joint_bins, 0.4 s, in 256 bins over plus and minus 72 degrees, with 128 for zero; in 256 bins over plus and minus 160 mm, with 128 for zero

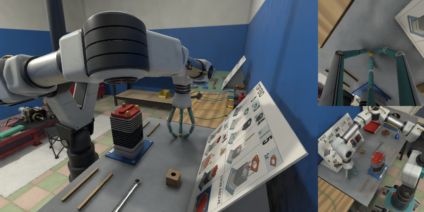R joints 111 6 -106 90 -73 71 -25, 451 157 13, -3 8 -100, 26 -96 -8, 29, tips 0 -21 199, 18 10 200, -18 11 200. Torso joints 260. Camera 612 -451 392, -37 86 -36, 92 39 -2

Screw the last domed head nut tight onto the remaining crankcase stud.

129 126 128 128 127 130 129 42 128 128 128 128 128 128 128 128 128 128
